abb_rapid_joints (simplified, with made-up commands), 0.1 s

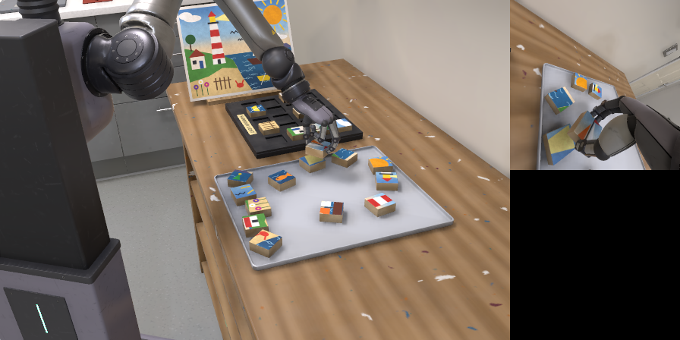R joints 128 -2 -44 124 -14 -9 95, 292 -446 72, -1 2 -100, -33 -94 -1, 39, tips 13 13 105, 20 64 105, 5 64 105, -8 34 51. Torso joints 749. Base. Camera -721 -599 610, 83 25 -51, 26 -96 -5
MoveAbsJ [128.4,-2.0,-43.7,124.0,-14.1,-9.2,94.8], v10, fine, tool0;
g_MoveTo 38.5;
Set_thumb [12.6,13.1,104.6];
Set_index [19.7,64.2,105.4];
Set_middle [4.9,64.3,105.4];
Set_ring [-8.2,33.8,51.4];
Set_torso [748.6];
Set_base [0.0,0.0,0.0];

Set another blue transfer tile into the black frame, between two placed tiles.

MoveAbsJ [130.7,-4.3,-36.2,115.9,-20.7,-15.0,94.6], v400, fine, tool0;
g_MoveTo 24.0;
Set_thumb [13.6,23.1,102.5];
Set_index [19.7,58.2,104.4];
Set_middle [4.9,58.3,103.4];
Set_ring [-8.2,33.8,49.4];
